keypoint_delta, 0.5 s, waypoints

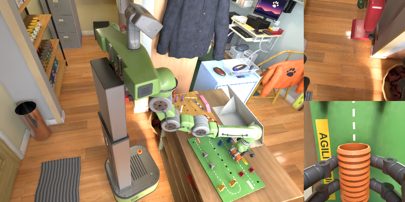R 619 1039 586, 0 100 0, -94 0 -35, 38, tips 18 -27 146, 18 27 146, -18 27 146, -18 -27 146. L -288 779 1414, -16 87 47, 95 0 32, 126, tips 18 74 147, 18 -74 147, -18 -74 147, -18 74 147. Base. Camera 1093, 4 70 71, 100 -6 0

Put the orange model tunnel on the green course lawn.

R500502501504500500495500498t500498500i500501500m500501500r500498500 L500500500 B500500500
